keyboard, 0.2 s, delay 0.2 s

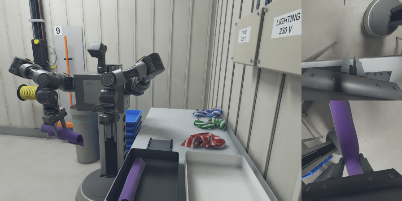R -484 431 975, 11 97 23, -41 26 -87, 44. L -205 431 933, 0 100 0, 43 0 90, 13. Base. Camera 558, 0 25 97, 100 -1 0

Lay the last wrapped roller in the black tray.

R> x6 B 5 0 0.0
